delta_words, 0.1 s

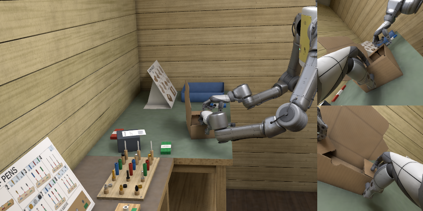R 258 657 2070, -49 87 -1, -87 -49 12, 28, tips 15 20 122, 16 81 124, 7 47 80, -11 43 71. L 209 662 1856, -21 81 54, 12 57 -81, 13, tips 16 -30 121, 18 -72 123, 7 -47 76, -11 -44 67. Base. Camera 720, -1 27 96, 100 5 0

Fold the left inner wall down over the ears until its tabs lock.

R down 12 away 1 tipright 2 close 4t500501500i501492501m500500500r500500500 L left 1 down 6 near 1 tipaway 0 close 4t500498499i501503499m500500501r500500500 B500500500
